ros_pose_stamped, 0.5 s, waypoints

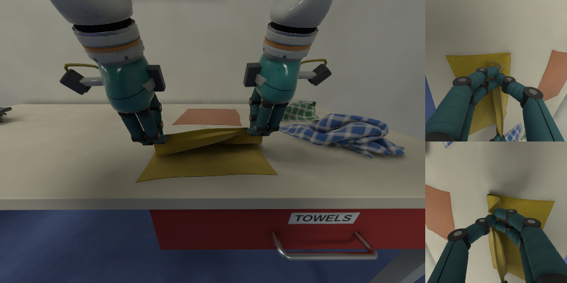R 485 -94 868, 43 2 -90, -90 -9 -43, 0, tips 0 -8 146, 12 5 147, -12 4 146. L 453 111 863, 45 1 -90, 89 5 44, 0, tips 0 7 146, 12 -4 148, -12 -2 147. Base. Head 0 26. Camera 192 0 975, 90 0 -44, 0 -100 0
right_pose: {position: {x: 0.4851, y: -0.0942, z: 0.8675}, orientation: {x: -0.721, y: 0.656, z: -0.159, w: 0.157}}
right_gripper: {position: 0.0000}
right_thumb: {thumb_x: 0.0000, thumb_y: -0.0084, thumb_z: 0.1457}
right_index: {index_x: 0.0115, index_y: 0.0052, index_z: 0.1472}
right_middle: {middle_x: -0.0115, middle_y: 0.0040, middle_z: 0.1465}
left_pose: {position: {x: 0.4534, y: 0.1110, z: 0.8628}, orientation: {x: 0.672, y: 0.705, z: 0.160, w: 0.164}}
left_gripper: {position: 0.0000}
left_thumb: {thumb_x: 0.0000, thumb_y: 0.0067, thumb_z: 0.1457}
left_index: {index_x: 0.0115, index_y: -0.0042, index_z: 0.1477}
left_middle: {middle_x: -0.0115, middle_y: -0.0024, middle_z: 0.1474}
base: {forward: 0.0000, left: 0.0000, turn_left: 0.000}
head: {pan: 0.000, tilt: 0.451}

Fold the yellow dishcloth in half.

right_pose: {position: {x: 0.4801, y: -0.0955, z: 0.8625}, orientation: {x: -0.721, y: 0.655, z: -0.162, w: 0.158}}
right_thumb: {thumb_x: 0.0000, thumb_y: 0.0028, thumb_z: 0.1406}
right_index: {index_x: 0.0115, index_y: -0.0039, index_z: 0.1429}
right_middle: {middle_x: -0.0115, middle_y: -0.0040, middle_z: 0.1427}
left_pose: {position: {x: 0.4472, y: 0.1111, z: 0.8582}, orientation: {x: 0.670, y: 0.706, z: 0.161, w: 0.164}}
left_thumb: {thumb_x: 0.0000, thumb_y: -0.0044, thumb_z: 0.1405}
left_index: {index_x: 0.0115, index_y: 0.0068, index_z: 0.1426}
left_middle: {middle_x: -0.0115, middle_y: 0.0067, middle_z: 0.1431}
base: {forward: 0.0000, left: 0.0002, turn_left: 0.000}
